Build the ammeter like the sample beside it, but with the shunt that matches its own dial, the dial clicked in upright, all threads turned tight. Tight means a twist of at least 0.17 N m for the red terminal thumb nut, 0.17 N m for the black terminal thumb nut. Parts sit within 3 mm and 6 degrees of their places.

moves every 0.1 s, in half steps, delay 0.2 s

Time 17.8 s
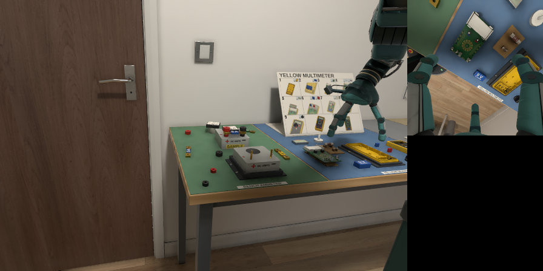C520 R623557432500600500593500536148t500416653i573542653m427542653e602482386

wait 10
Rt500506500i495497500m505497500
Rt500512500i490494500m510494500
Ri490494500m510494500
Rt500509500i491495500m509495500
Rt500506500i491495500m509495500
Rt500505500i491495500m509495500
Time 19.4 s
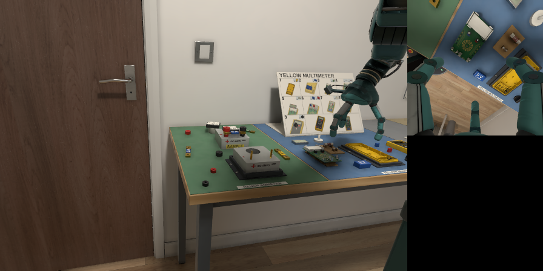C520 R623557432500600500593500536126t500428653i562536653m438536653e602482386

Rt500505500i491495500m509495500
Rt500507500i491495500m509495500
Rt500508500i490495500m510495500
Rt500508500i490494500m510494500
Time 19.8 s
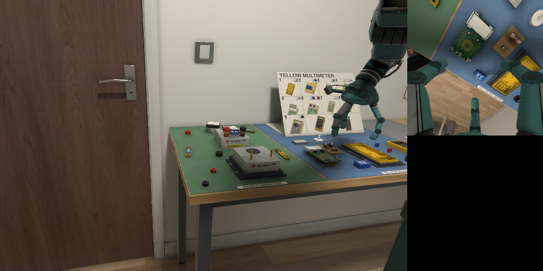C520 R623557432500600500593500536108t500434653i553530653m447530653e602482386

Rt500508500i490494500m510494500
Rt500508499i490494495m510494495
Rt500508499i490494490m510494490
Rt500508500i490494486m510494486
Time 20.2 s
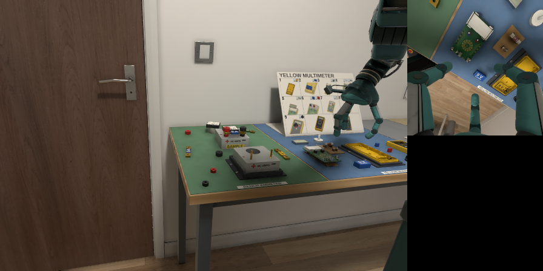C520 R623557432500600500593500536084t500444653i541524653m459524653e602482386

Rt500511496i490494488m510494488
Rt500512492i490494492m510494492
Rt500511489i497498497m503498497
Rt500512488i497498499m503498499
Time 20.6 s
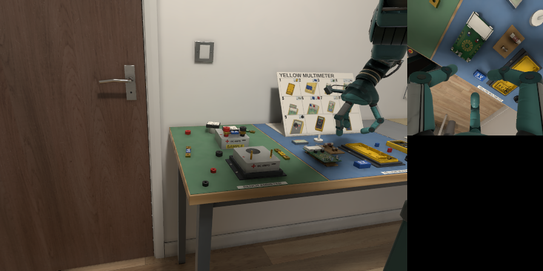C520 R623557432500600500593500536052t500458649i526515637m474515637e602482386

Rt500511492i498499500m502499500
Rt500509495
Rt500502502i495497498m505497498
Rt500507498i483490489m517490489
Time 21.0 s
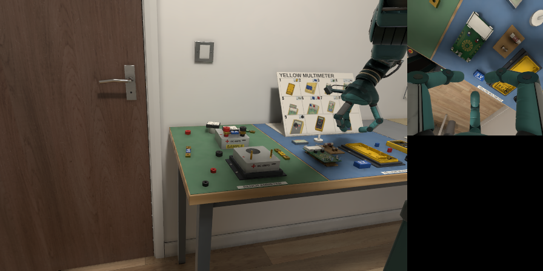C520 R623557432500600500593500536039t500471637i524514637m476514637e602482386

Rt500498499i500500501m500500501
Rt500502498i502501502m498501502
R502498508503502499500t500499500i509505505m491505505
R507496522506502497500
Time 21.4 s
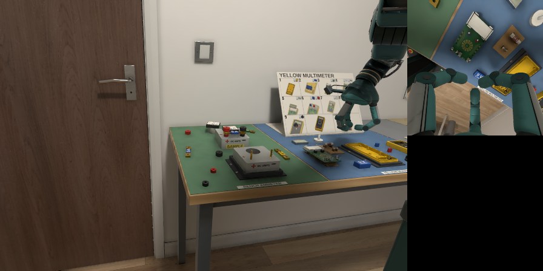C520 R623557432500600500593500536024t500474636i515509633m485509633e602482386

R506496531514504491500
R505496532520504488500
R500496525526504485500
R496494520532504483500
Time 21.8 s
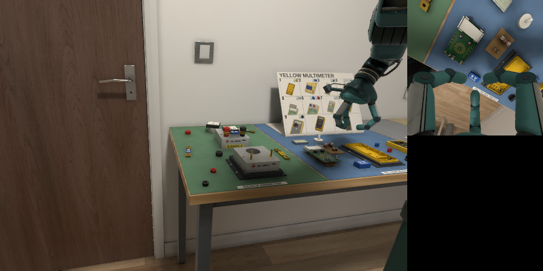C520 R624556437504600507594494533034t500474637i522513636m478513636e602482387

R488496518542506481500
R482494520552508478500
R461488518550510483500
R433480514540514497500
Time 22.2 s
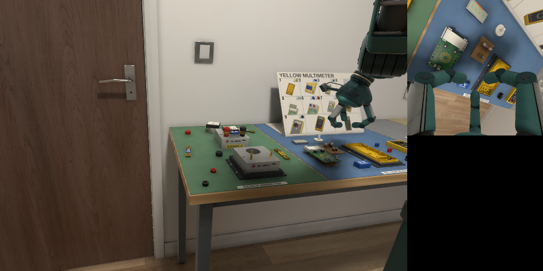C520 R623555442517593532593474525034t500474637i522513636m478513636e594497376

R407478505528514511500
R388482490516512520500
R383486476508510523500
R385490468504508522500
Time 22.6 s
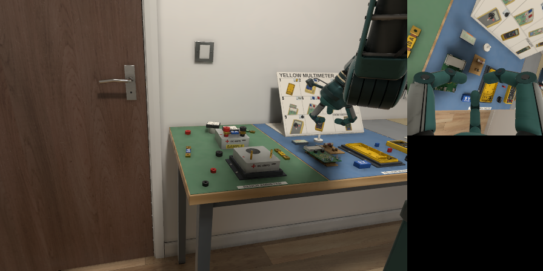C520 R607551445522582553595470508034t500474637i522513636m478513636e581511361

R385492461502504522500
R382496458500502521500
R383500456500498521500
R385504452499496520500
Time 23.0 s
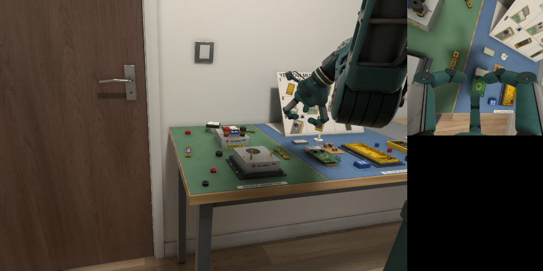C520 R582549437511583554599485503034t500474637i522513636m478513636e570516349

R388506452497494519500
R389508452496490516500
R392512452495486513500
R392518452496482512500
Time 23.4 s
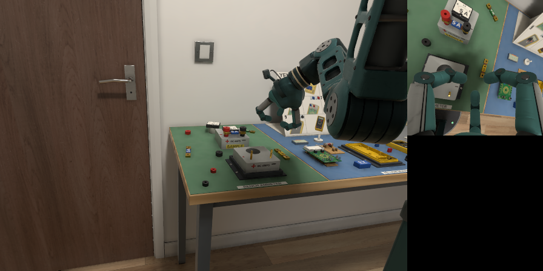C520 R554550426497585553600499507034t500474637i522513636m478513636e562519334

R394522453490478506500
R395526455480470499500
R399532460466466491500
R407538466454468485500
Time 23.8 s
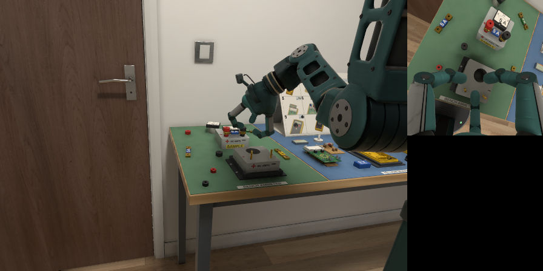C520 R534554416487588546598504519034t500474637i522513636m478513636e561520329

R424538477452474479500
R445534489455480478500
R463526496464488483500
R481518501477496488500
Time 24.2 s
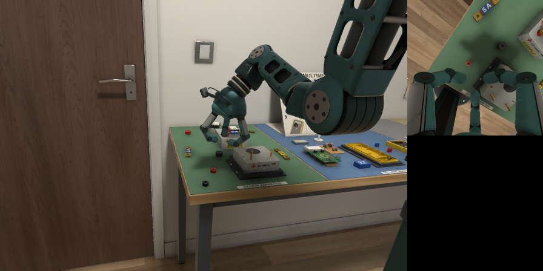C520 R516562409492599515592501539034t500474637i522513636m478513636e557518342

R494510503489498494500
hold
hold
R500500500
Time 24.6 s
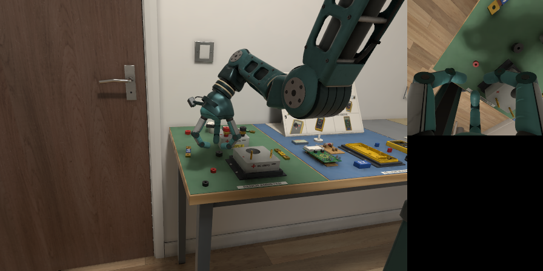C520 R512566408500600500591500542034t500474637i522513636m478513636e551515355

hold
R499514502
R498532504
R497552505
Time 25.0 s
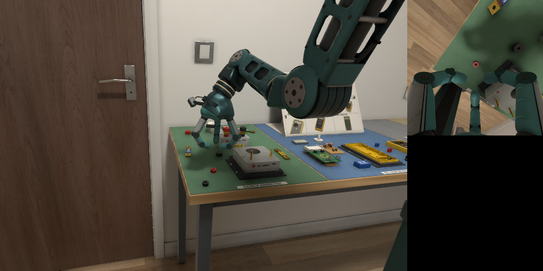C520 R512567409500600500591500542034t500474637i522513636m478513636e551515354

R497566505
R500570504
R501562503
R499548502
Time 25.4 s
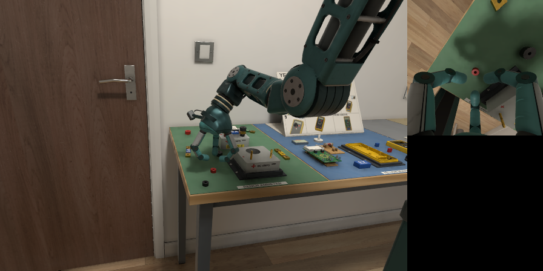C520 R512578409500600500591500542034t500474637i522513636m478513636e551515355

R500532500
R500518500
hold
hold
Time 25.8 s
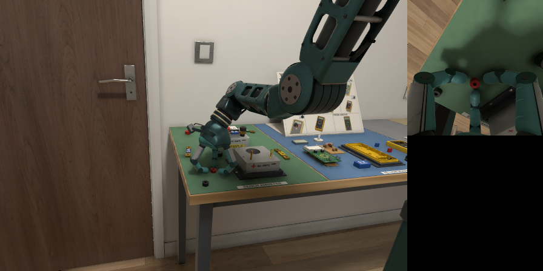C520 R512587410500600500591500542034t500475636i522513636m478513636e550514357

Rt500504500i498499500m503499500
Rt500506500i496498500m504498500
hold
Rt500504500i496498500m504498500
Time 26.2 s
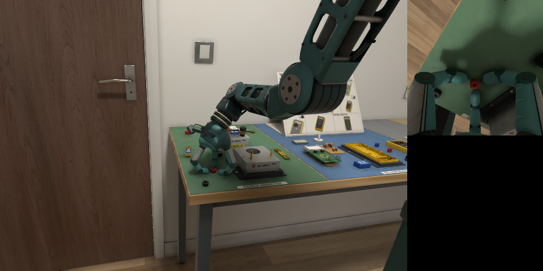C520 R512587410500600500591500542032t500476636i521512636m479512636e550514357

Rt500503500i496498500m504498500
Rt500503500i496498500m504498500
Rt500503500i496498500m504498500
Rt500503500i496498500m504498500
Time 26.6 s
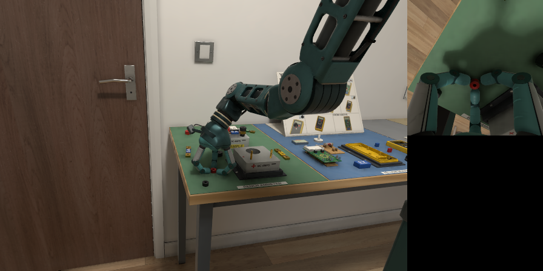C520 R512587410500600500591500542022t500482636i517510636m483510636e550514357

Rt500504500i496498500m504498500
Rt500504500i496498500m504498500
Rt500500499i498499499m502499499
Rt500502497i496497496m504497496
Rt500504496i493496494m507496494
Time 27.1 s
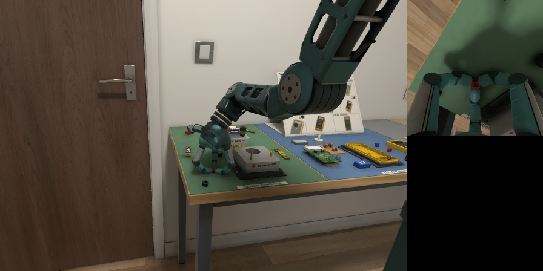C520 R512587410500600500591500542014t500485637i513508637m486508637e550514357

hold
hold
hold
R500492500
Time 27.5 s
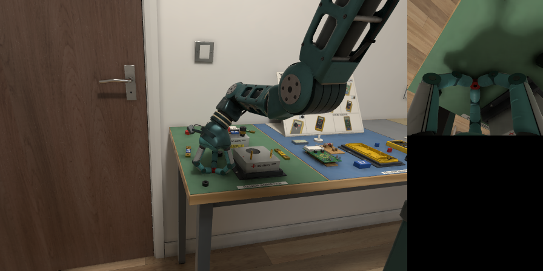C520 R512588410500600500591500542013t500485635i513507635m487507635e550514357

R500482500
R504474500504502502500
R512470499507504504500
R525462500512510507500
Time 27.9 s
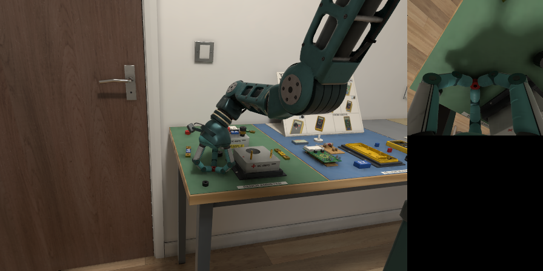C520 R512585410500600501591500542013t500485635i513507635m487507635e551515356

R543452500516516508500
R568442495512524507500
R583436492503530504500
R584444491490532497500
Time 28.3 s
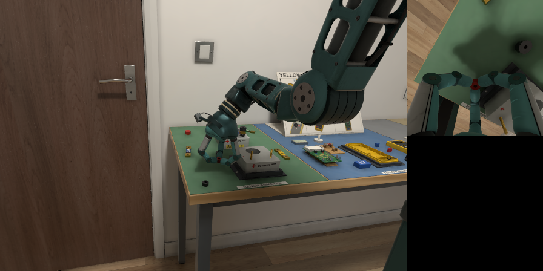C520 R517577410495600509593501536013t500485635i513507635m487507635e555517348

R576460493481528492500
R557484499481522492500
R537500504488514496500
R519506503495506497500
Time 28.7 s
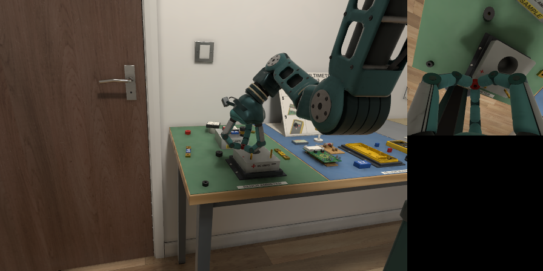C520 R536565408498600504599501513013t500485635i513507635m487507635e560518344

hold
hold
hold
hold
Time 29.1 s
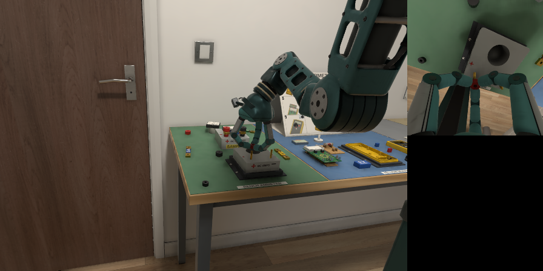C520 R539566409500600500600500509013t500485635i513507635m487507635e560518345

R498504499
R498510499
R499512497
R498510499
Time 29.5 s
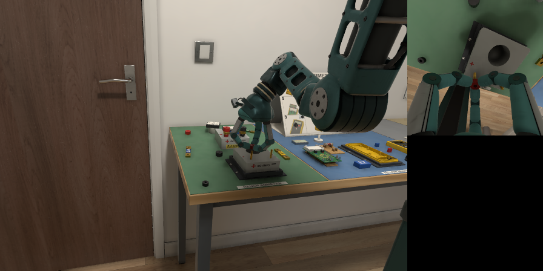C520 R539567408500600500600500509013t500485635i513507635m487507635e560518345

R500510500
R500510500
R500512500
R500512500
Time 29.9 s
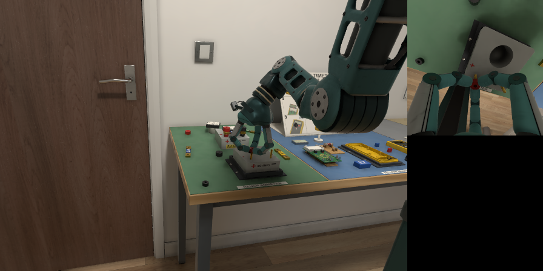C520 R539569408500600500600500509013t500485635i513507635m487507635e560518344

R500510500
R500510500
R500510500
R500510500
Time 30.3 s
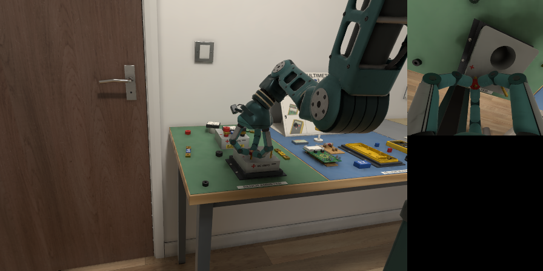C520 R539571408500600500600500509013t500485635i513507635m487507635e560518344

R500510500
R500510500
R500510500
R500512500
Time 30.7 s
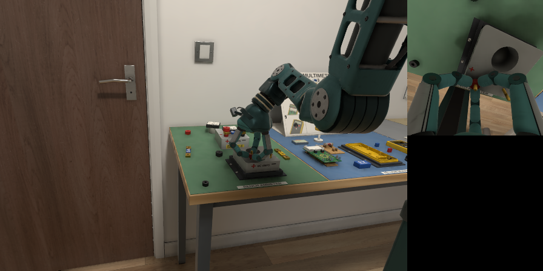C520 R539574408500600500600500509013t500485635i513507635m487507635e560518344

hold
hold
R500502500t500503499
hold
Rm506496496
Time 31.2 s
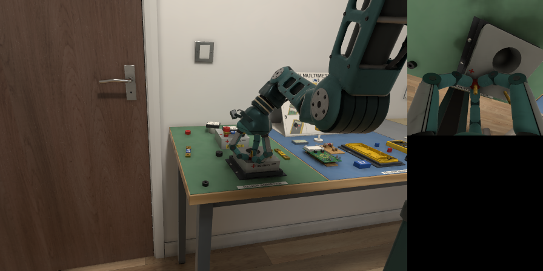C520 R539575408500600500600500509013t500485635i513507635m487507635e560518344

Rt500501499i497498498m503498498
R500500500t500500499i500500501m500500501
Rt500499500i501501500m499501500
Rt500498500i502501500m498501500
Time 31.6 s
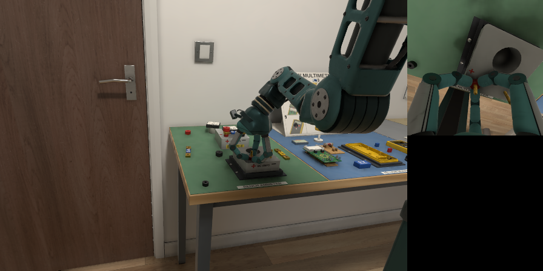C520 R539575408500600500600500509013t500485635i513507635m487507635e560518344

Rt500498500i502501500m498501500
Rt500496500i504502500m496502500
Rt500495500i506503500m494503500
Rt500495501i507504501m494504501
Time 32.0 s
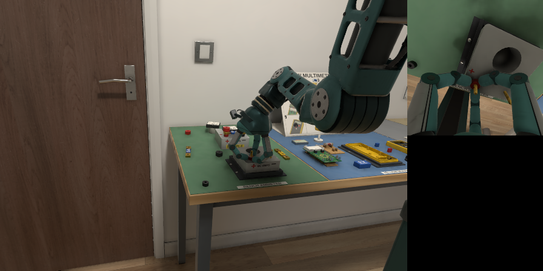C520 R539575408500600500600500509017t500483635i514508635m485508635e560518344

Ri504503501
Ri502501501m498501501
hold
Rt500497501i501501501m498501501
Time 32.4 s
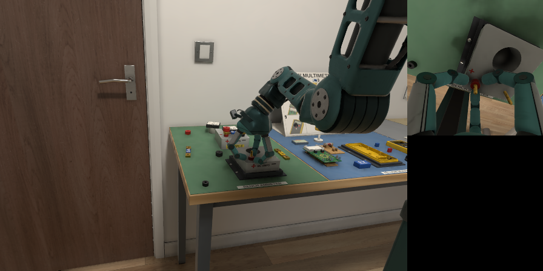C520 R539575408500600500600500509029t500478636i520512636m480512636e560518344

R500494500t500495501i503502501m496502501
R500484500t500495501i504502501
R498472499503500499500t500498500i502501500m498501500
R496464498506500501500m501500500
R487468495520500506500t500501500
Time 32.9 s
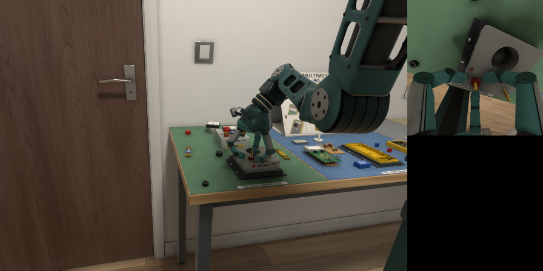C520 R539573408500600500600500509037t500473637i523513637m477513637e560518344

R474476489534502513500t500501500
R445488475536502517500
R419498461526502519500
R401512452509502514500
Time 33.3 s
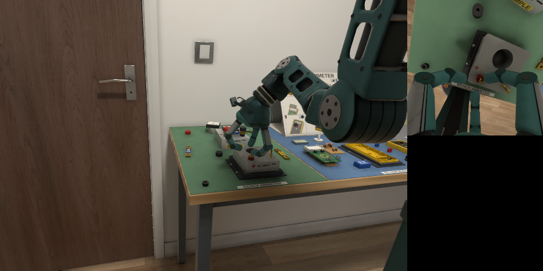C520 R533567406492598520599506508035t500474637i523513636m478513636e561520331

R400524449490500506500
R413528454474500493500
R432524462466500484500
R452518472470498484500
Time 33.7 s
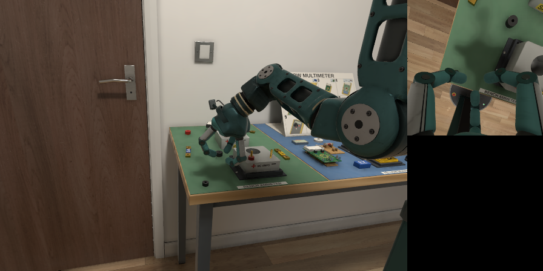C520 R513571396489598517599509507035t500474637i523513636m478513636e562520327

R469514481478496486500
R485508490489496492500
R496502495
hold
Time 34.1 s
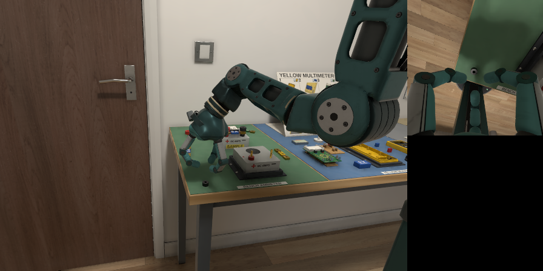C520 R506574391500600501600500508035t500474637i523513636m478513636e557519335

hold
R502512501
R500526500
R500538500
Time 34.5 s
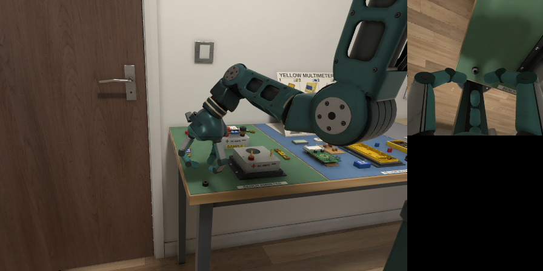C520 R506574391500600500600500508035t500474637i523513636m478513636e557519335

R500544500
R500542500
R500536500
R500526500500500500500
